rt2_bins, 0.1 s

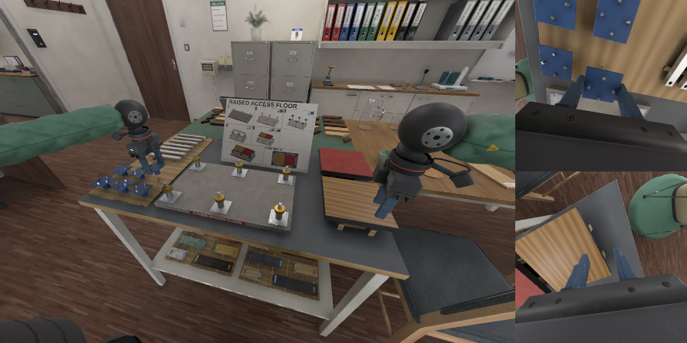R 499 -221 122, 0 0 -100, -97 23 0, 42. L 603 533 63, 0 -1 -100, 100 -3 0, 55. Base. Camera 144 21 454, 78 17 -60, 21 -98 0

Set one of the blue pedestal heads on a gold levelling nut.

0 128 128 128 128 128 142 158 131 114 139 128 128 128 150 128 128 128
